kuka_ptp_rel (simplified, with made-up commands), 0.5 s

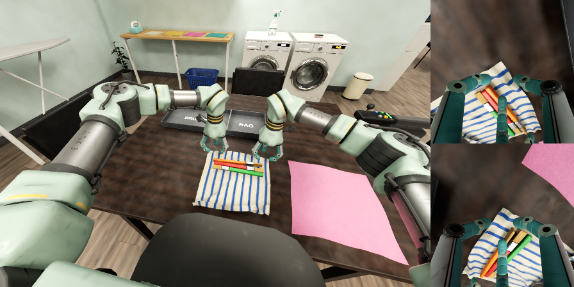R joints 83 20 -85 76 -133 111 19, 578 -100 45, 0 0 -100, -100 -1 0, 46, tips 0 -31 147, 27 16 147, -27 15 146. L joints 94 21 -104 78 -112 93 28, 576 113 46, 0 0 -100, 100 1 0, 46, tips 0 31 146, 27 -15 147, -26 -15 146. Torso joints 243. Base. Camera 108 17 537, 70 14 -70, 20 -98 0

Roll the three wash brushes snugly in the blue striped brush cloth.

R: PTP_REL {A1 -1.96, A2 -0.17, A3 1.25, A4 -0.08, A5 -2.00, A6 0.17, A7 -0.19}
R: GRIP(45.7)
L: PTP_REL {A1 -1.25, A2 0.01, A3 -0.11, A4 -0.13, A5 -0.55, A6 -1.02, A7 0.49}
L: GRIP(46.0)
